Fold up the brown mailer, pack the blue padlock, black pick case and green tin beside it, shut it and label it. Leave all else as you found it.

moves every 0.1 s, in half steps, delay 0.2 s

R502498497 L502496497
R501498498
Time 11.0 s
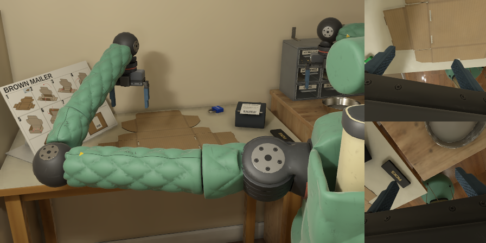C522 R630623630500600500599500484110e738586566 L451627601500600500599500484110e415626492

R497498498501500503500
R489496495499502504500 L501496498
R483496493498502506500e483502511
R474498492498502511500e485500509
R465498491498504513500e485500509
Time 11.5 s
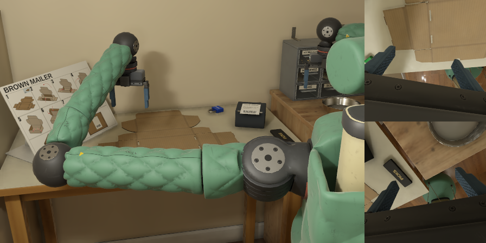C522 R627623630496600499599503483110e737586566 L451627601500600500599500484110e415626492

R457496489497504515500e480502513
R448494487495506518500e476502515
R439494486493508522500e476504515
R436490484492508523500e476504515
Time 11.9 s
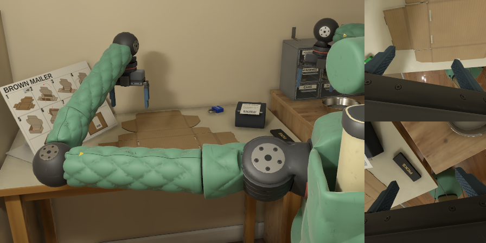C522 R618623628486599497597513480110e735585567 L451627601500600500599500484110e415626492

R430486483491510525500e474502514
R422482480488512528500e470502516
R413480479486514532500e470502516
R412474478485516533500e470502516
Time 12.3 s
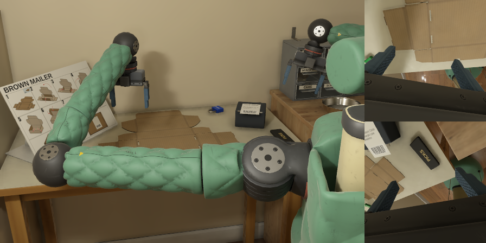C522 R600620624465593491590531470110e731584569 L451627601500600500599500484110e415626492

R407468477482518534500e465500517
R403462477479520536500e465502517
R402456478476522537500e461504520
R401450480473524537500e461506520
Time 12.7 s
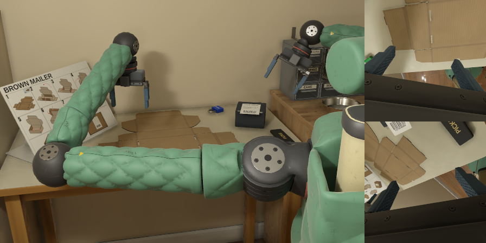C522 R582615621444582486577545455110e725583571 L451627601500600500599500484110e415626492

R401444483470526538500e459502518
R405440485467528538500e457502517
R406436490463528538500e457504517
R408432497460532538500e453506520
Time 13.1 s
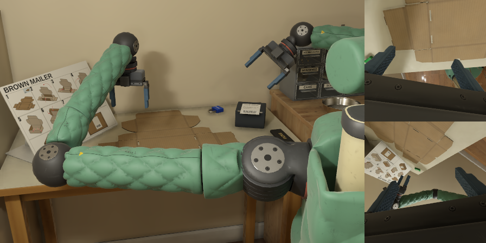C522 R560604618421559483552550431110e718581574 L451627601500600500599500484110e415626492

R414432503457534536500e453506520
R418432511454534537500e452506518
R425434520451536537500e450506517
R431440529448538535500e448506516
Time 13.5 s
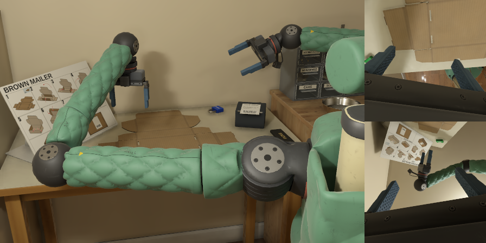C522 R540590619406531490521534408110e710579577 L451627601500600500599500484110e415625492

R438446536445538533500e446506517
R445454543445540533500e446508517
R455464547444540530500
R463476552442542529500
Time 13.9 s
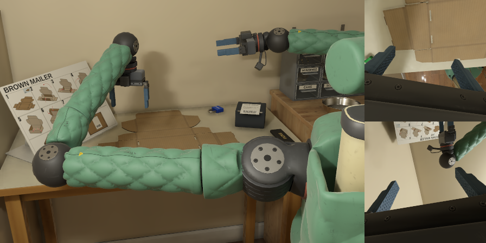C522 R526579627401507511489496401110e700578579 L451627601500600500599500484110e415625492

R471488555441544528500
R478502555442546526500e442506512
R485516555441546524500
R494530553440548522500
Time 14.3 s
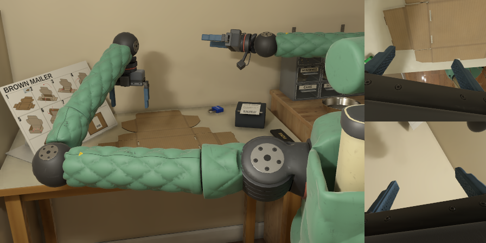C522 R518578641411498545463445425110e691577581 L451627601500600500599500484110e415625492

R504538553440550522500
R515548550434554524500e442498505
R527552546434554524500e444492501
R536554540433558525500e445490500
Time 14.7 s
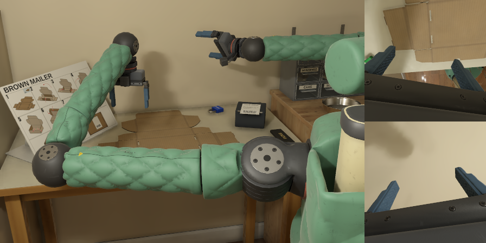C522 R520587653433513573457413476110e681576582 L451627601500600500599500484110e415625493

R541558532432558527500e448490499
R543554521435558529500e452488497
R541552510437558530500e453492498
R538550501440556532500e455496499
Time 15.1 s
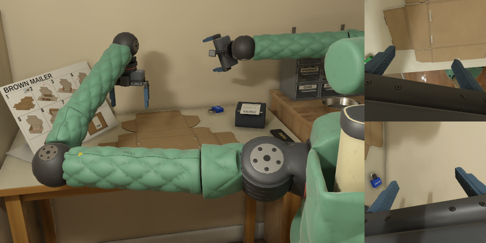C522 R527599659458538582476408530110e673573581 L451627601500600500599500484110e415625493

R532550492442556533500e458498498
R523548487447552532500e460504500
R518544483450552532500e463508502
R512538482456548531500e465510503
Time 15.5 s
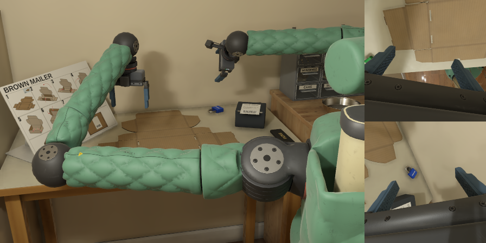C522 R534612658479567572523432570110e667571580 L451627601500600500599500484110e415625493

R509534479459548530500e467510502
R505530477463546526500e467512502
R503524478466542523500e469514503
R501522477468540522500e471516505
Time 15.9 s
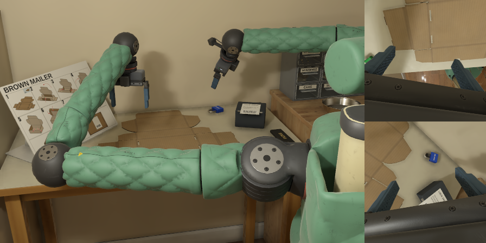C522 R535620654485582555561463570110e663570580 L451627601500600500599500484110e415625493

R499522476470540521500e471516505
R499518476472538517500e471516505
R498514477473536516500e471514505
R499512480475532512500e472514503
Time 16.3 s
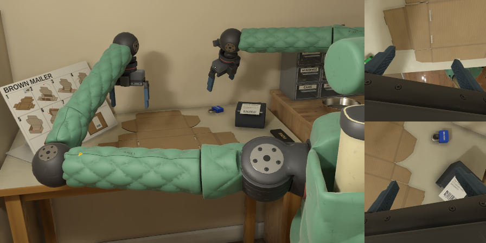C522 R535624650486590542581486556110e660571580 L451627601500600500599500484110e415625493

R499508480479530510500e472514503
R499506480482528509500e476516503
R498504482483526508500e476516503
R498502484484520506500e474514502
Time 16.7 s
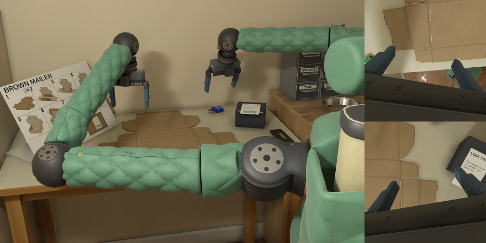C522 R534627646487595529593502537110e658572580 L451627601500600500599500484110e415625493

R497502486487518506500e476514503
R499500487489516505500e479514503
R501498488491512503500
R501498491493508503500
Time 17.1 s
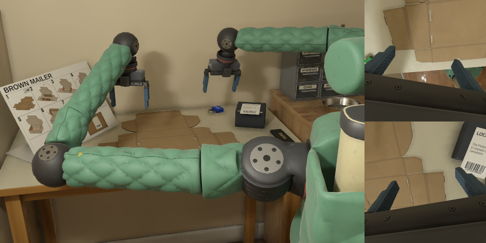C522 R533628644486597521597509522110e657572580 L451627601500600500599500484110e415625493

R501498496497504501500
hold
R502498497500502500500
R502496497
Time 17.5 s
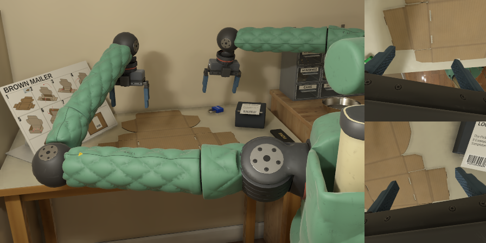C522 R533629643487597519598510518110e657572580 L451627601500600500599500484110e415625493

hold
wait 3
R503494495
hold
hold
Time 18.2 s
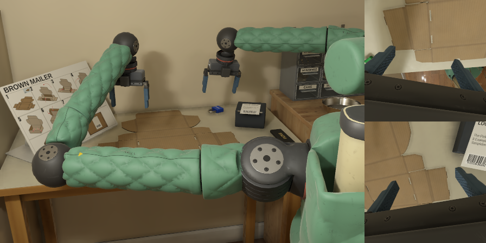C522 R533628642487597519598510517110e657572580 L451627601500600500599500484110e415625493

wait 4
L504496498
L506498499
L504498501
L504498501
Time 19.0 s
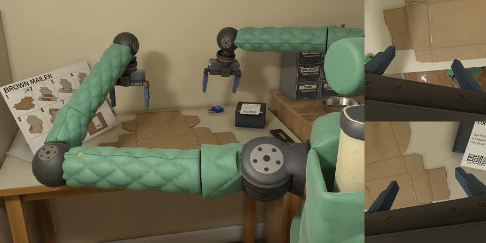C522 R533628642487597519598510517110e657572580 L451627601500600500599500484110e415625493

L504498501
L506498502502500501500
L508498503
L509498501
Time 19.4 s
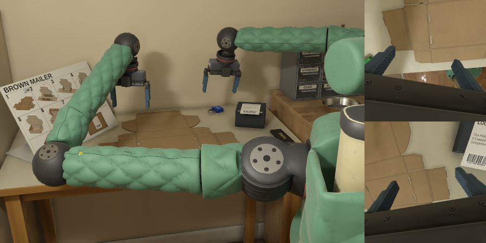C522 R533628642487597519598510517110e657572580 L452627601500600500599500484110e415625493

L508498503
L508498503503500499500
Re483512503 L508498503e501504510
L509498504e503502514
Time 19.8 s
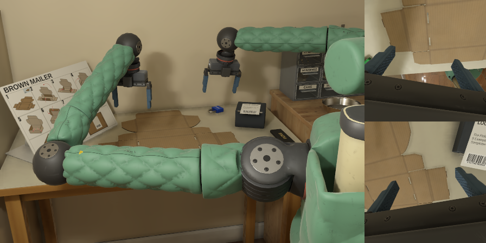C522 R533628642487597519598510517110e657572580 L453628603500600501599500484110e415625494

L511498505e502500511
L511500505e502496511
L509500504502498501500e502498508
L512500503e503498509
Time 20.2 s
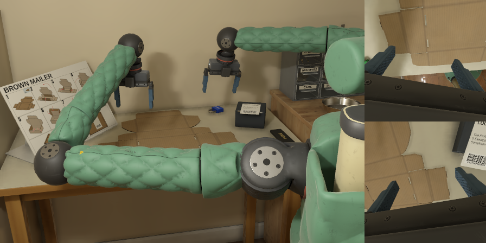C522 R533628642487597519598510517110e657572580 L455628604500600501599500484110e416625496

L512498503503500499500e502498508
L513496506e502494508
L513498506e504494512
L513500506502500501500e502496511
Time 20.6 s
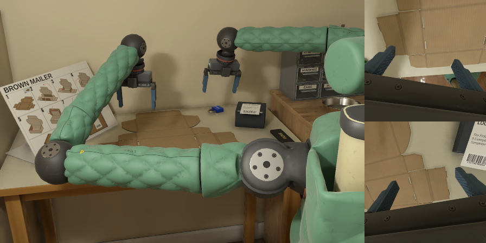C522 R533628642487597519598510517110e657572580 L457629605500600503599501485110e416625497

L513500506e502494508
L514500504502498501500e503492509
L514498504e502494508
L514498504503500499500e503496509
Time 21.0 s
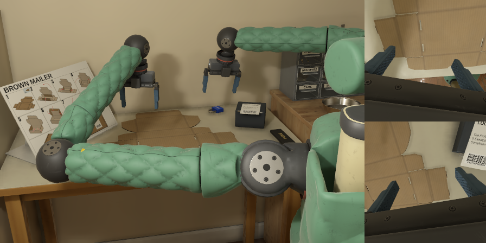C522 R533628642487597519598510517110e657572580 L459630607499600504599501486110e416625498

L513498506503500499500e503494509
Re485514504 L513498506e502492511
L513498506503498502500e503492509
L513496506e503490507
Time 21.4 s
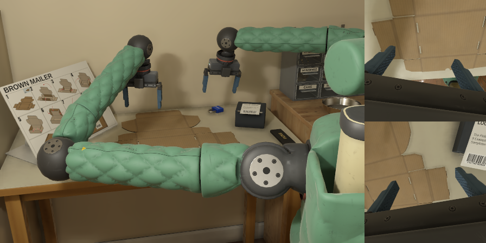C522 R533628642486597519598510517110e657572580 L462630609499600505599502486110e416625500

L514498504e503488507
Re483508501 L514498504502498501500e502490508
L514498504503498502500e500490507
Re482508502 L511496505e501490506
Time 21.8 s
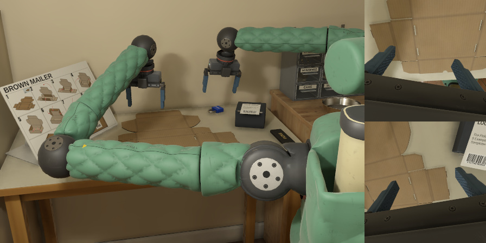C522 R533629642487597519598510517110e657572580 L465631611498600507599503488110e417623501

R502496497 L512498503503498499500
L512496503504498501500
L512498503
L511496505502498501500
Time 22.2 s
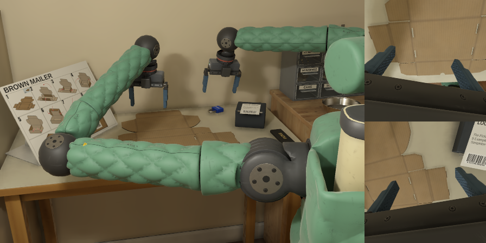C522 R533628642487597519598510517110e657571580 L467631612497600509599504489110e417623502

L509496504503498502500
L509498501503498502500
L509498501503498499500
L509496501503496499500
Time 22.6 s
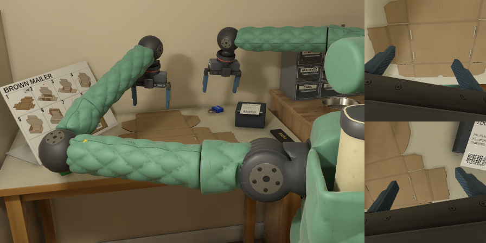C522 R533628642487597519598510517110e657571580 L469631613496599511599505491110e417620503

L507496500503496502500
L507498500
L507498500502498501500
L506498499502496501500
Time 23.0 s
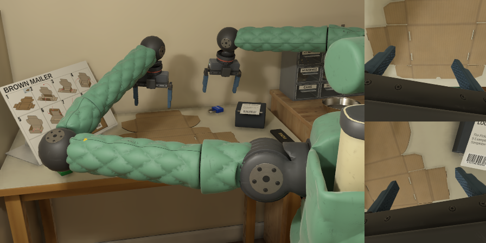C522 R533628642487597519598510517110e657571580 L470631614495599513600506493110e417619503

L504498498503496502500
L504498498504498501500e502502501
L503498499504498501500e498474492
Re485514504 L503498499503496499500e500490500
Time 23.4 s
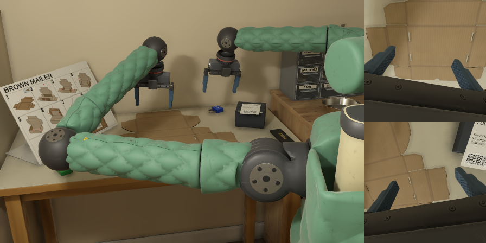C522 R533628642487597519598510517110e657571580 L471632614494599515600507495110e417620503

L504508501504494501500e500502500
L503512499e500508500
L502494501506492502500e500492500
L504498498506492502500e498496496
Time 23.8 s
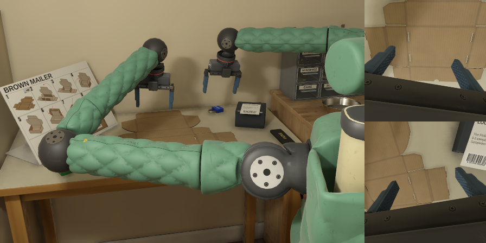C522 R533628642487597519598510517110e657572580 L471632615494599515600507496110e417620502

L502500497506490502500e499500494
L501502498506490502500e499502494
L499504497e499504494
L498502496506492499500e499504494
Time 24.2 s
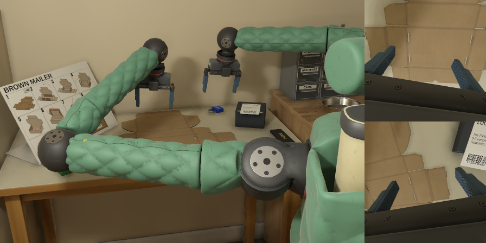C522 R533628642487597519598510517110e657572580 L471633614493598517600507499110e417620501

Re483514503 L499502494506492499500e497454476
L499500494e499500494
L499502494503496499500e499502497
Re483514503 L498502496503496499500e499450480
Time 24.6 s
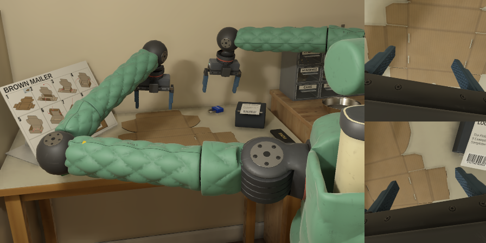C522 R533628642487597519598510517110e657572580 L470634614492598520600507504110e416620499

Re483514503 L498502496503496499500e499448480
Re483514503 L501502496e497446479
Re483514503 L501502496503496499500e497444479
Re483514503 L499502494e498444477
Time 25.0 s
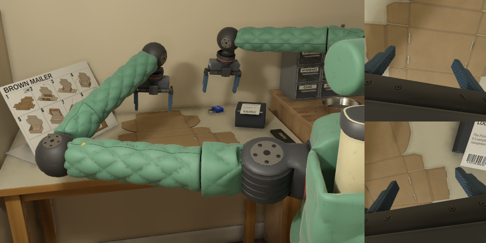C522 R533628642487597519598510517110e657572580 L470635614492597521600506507110e416621498

Re483514503 L499502494501496498500e498444477
Re483514503 L498504496501496498500e498444477
Re483506503 L499504497503496499500e500512500
Re483506503 L501502496503498499500e498444477
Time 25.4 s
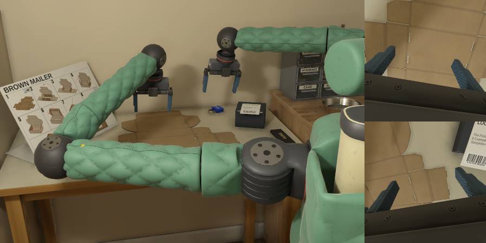C522 R533628642487597519598510517110e657572580 L469636613493597522599505510110e416622496

Re483510503 L502506494504498498500e498444474
Re483514503 L500510493501496498500e498450477
Re482512505 L499502497501496498500e498448482
Re483512503 L499502497501498498500e498448482
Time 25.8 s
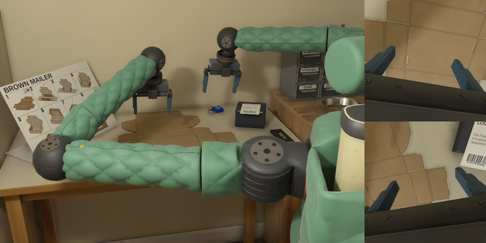C522 R533628642487597519598510517110e657572580 L469638612493597523599504513110e415622494

Re483512503 L501502496501498498500e499450480
Re483512503 L501502496503498499500e499450480
Re483512503 L501502496503498499500e498450482
Re483512503 L501502496501498498500e499450483
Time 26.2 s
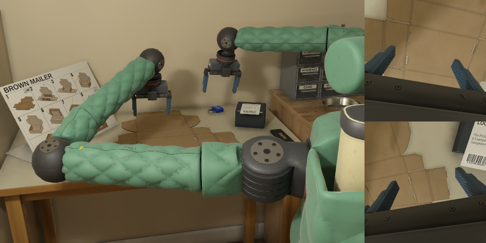C522 R533628642487597519598510517110e657571580 L468639612494597524599503514110e415623493

Re483512503 L501502496501498498500e498450484
Re482512505 L502502497501498498500e498452484
Re482512505 L502502497501498498500e498452484
Re483512503 L499500497e498452484
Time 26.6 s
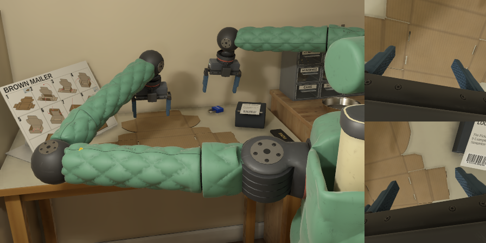C522 R533628642487597519598510517110e657571580 L468640612494597524599502516110e415623492

Re483512503 L499500497503498499500e498452484
Re483512503 L502500497e498454484
Re483512503 L502500497501500498500e499452487
Re483512503 Le499452487
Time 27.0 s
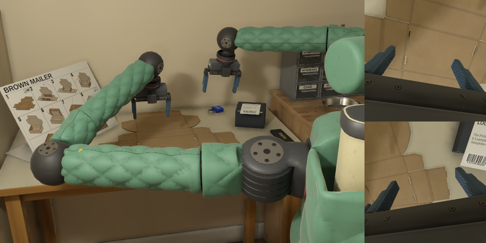C522 R533628642487597519598510517110e657571580 L468641612495597525599501517110e415624491

Re483512503 L502498497e498454489
Re483512503 L502498497e498454489
Re483512503 L502498497501498498500e499454490
Re482512505 Le499454490
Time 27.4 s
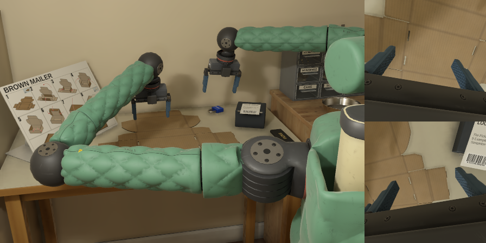C522 R533628642487597519598510517110e657571580 L468642612495597525599500517110e415624491

Re482512505 Le499454490
Re483512503 Le498452492
Re483512503 Le498452492
Re483512503 Le498452492
Re483512503 Le498452492
Re483512503 Le498452492
Re483512503 Le498452492
Re483512503 Le498452492
Re483512503 L502494497e499452490
Re483512503 L503494495e499452490
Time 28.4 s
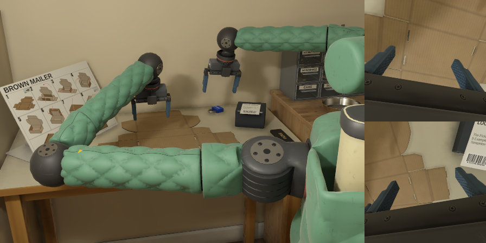C522 R533628642487597519598510517110e657571580 L468642612496597525598500518110e415624490

Re483512503 Le499452490
Re483512503 Le499452490
Re483512503 Le498452492
hold
hold
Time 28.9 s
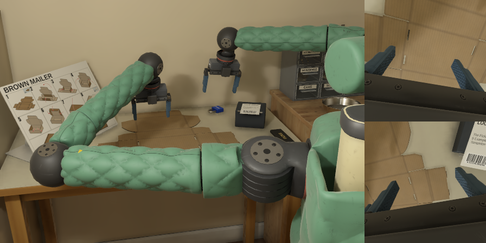C522 R533628642487597519598510517110e657571580 L468642611496597525598500518110e415624490

hold
R507496500 L504496501 B500500501
R515496503 L512496508502502501500 B500500504
R523496505500502500500 L520496513502504501500 B500500507
R529498507500504500500 L527496518500504500500 B500500510
R537498510500506500500 L531496523500504500500 B500500513
R544496513500506500500 L537496527500506500500 B500500516
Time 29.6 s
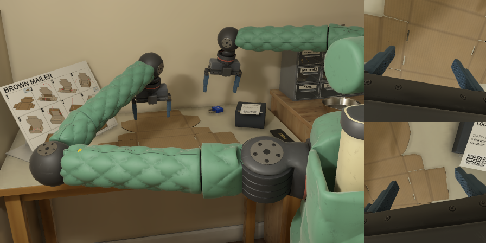C522 R533628643486597519598510518110e658571581 L469642612496597526598500517110e414622490

R552496515500508500500e524504504 L542496530500508500500 B500500519
R556496518500508500500e527502503 L547496534500508500500 B500500520
R558494517500508500500e530508505 L550496538500508500500 B500500521
R562496519500508500500e534510506 L553496540500510500500 B500500522
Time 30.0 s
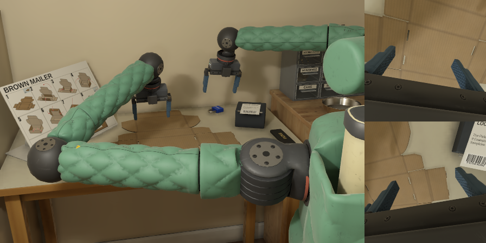C522 R533628642487597519598510517110e659569584 L468642611496597525598500518110e413618489

R562498519500508500500e533508505 L553496540500510500500 B500500522
R562496519500510500500e533508505 L551496539502508501500 B500500522
R560496518500510500500e533508505 L550496538502508501500 B500500522
R556496518500508500500e528508504 L548494536500508500500 B500500521
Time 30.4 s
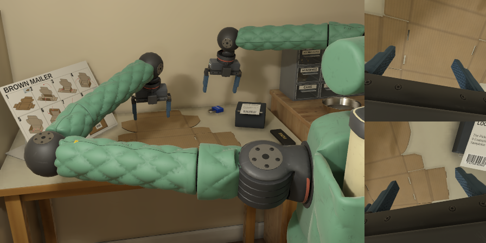C522 R533628642486597519598510518110e660569588 L468642611495597525598500517110e413614488

R553496518500506500500e526508505 L546496533500508500500 B500500519
R546498514500506500500 L541498529501506498500 B500500517
R543496511500506500500 L534496525501506498500 B500500515
R533496508500506500500 L527494520500506500500 B500500512
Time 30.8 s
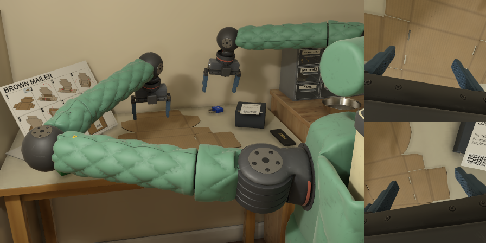C522 R533628642486597519598511518110e661568591 L468642611495597525598500518110e412610487

R524496507 L522494514 B500500509
R517496504500502500500 L516496508 B500500506
R509498501 L508496503
L503496499
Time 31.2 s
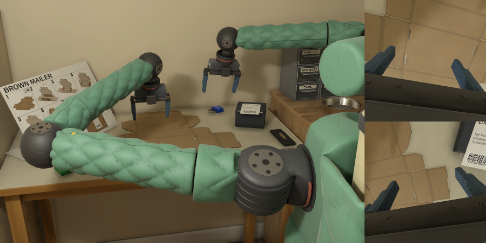C522 R532628642486597518598510518110e661568593 L468642611495597525598500518110e412608486

hold
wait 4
L499496497
L498494496
L498494496
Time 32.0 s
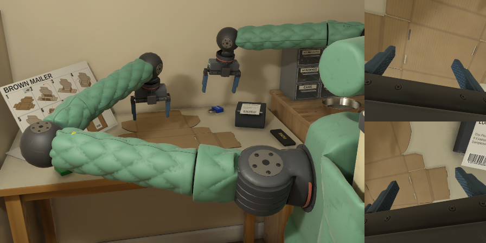C522 R532628642486597518598510518110e661568593 L468642611495597525598500518110e412608486

L498494496
L496494495501498503500
L494494494
L494494494500498500500e502490501
